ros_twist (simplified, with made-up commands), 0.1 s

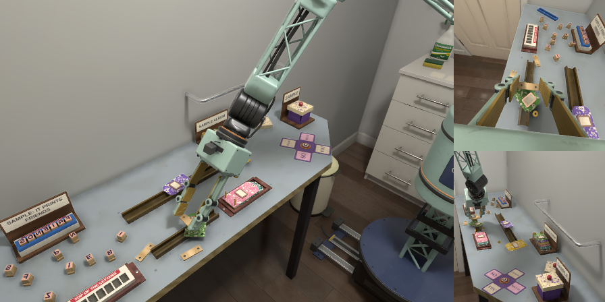R 918 -490 73, 64 -2 -77, -2 -100 1, 58. Camera 1249 4 726, -56 -58 -59, -72 69 1

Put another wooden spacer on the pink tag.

twist: {linear: {x: -0.235, y: 0.006, z: 0.037}, angular: {x: 0.00, y: 0.00, z: 0.05}}
gripper: {position: 0.053}
